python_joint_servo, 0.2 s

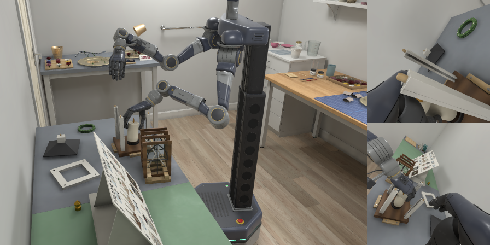R joints -19 71 17 47 31 -100 -63, 603 55 1138, 1 21 -98, 9 97 21, 96, tips 15 -12 123, 21 106 124, 4 106 125, -13 107 122, -28 104 102. L joints 62 39 -86 103 -1 -71 33, 541 267 954, 19 30 -93, -98 -2 -21, 47, tips 17 -16 125, 22 -78 126, 4 -78 126, -12 -90 122, -28 -92 108. Torso joints 661. Base. Camera 467 1717 1647, -11 -90 -42, -99 11 2
right.servo_j([-0.324, 1.243, 0.303, 0.825, 0.544, -1.752, -1.108])
right.gripper.move(0.096)
right.move_thumb(0.015, -0.012, 0.123)
right.move_index(0.021, 0.106, 0.124)
right.move_middle(0.004, 0.106, 0.125)
right.move_ring(-0.013, 0.107, 0.122)
right.move_little(-0.028, 0.104, 0.102)
left.servo_j([1.077, 0.684, -1.496, 1.800, -0.019, -1.233, 0.580])
left.gripper.move(0.047)
left.move_thumb(0.017, -0.016, 0.125)
left.move_index(0.022, -0.078, 0.126)
left.move_middle(0.004, -0.078, 0.126)
left.move_ring(-0.012, -0.090, 0.122)
left.move_little(-0.028, -0.092, 0.108)
torso.move(0.661)
base.move(0.000, 0.000, 0.000)

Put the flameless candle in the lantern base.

left.servo_j([1.042, 0.730, -1.412, 1.764, 0.153, -1.262, 0.534])
left.gripper.move(0.032)
left.move_thumb(0.017, -0.022, 0.124)
left.move_index(0.022, -0.075, 0.126)
left.move_middle(0.003, -0.075, 0.125)
left.move_little(-0.028, -0.091, 0.109)
